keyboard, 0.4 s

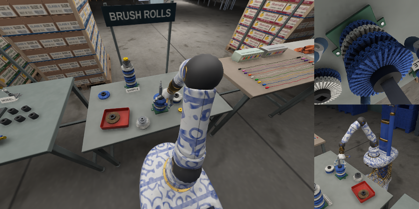R 45 605 547, -30 92 26, -68 -40 62, 122, tips 0 -69 147, 60 33 147, -60 32 147. Base. Head -17 50. Camera 724, 0 77 64, 100 0 0

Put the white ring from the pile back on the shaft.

> r5 z10 index 0 2 0 middle 0 1 0
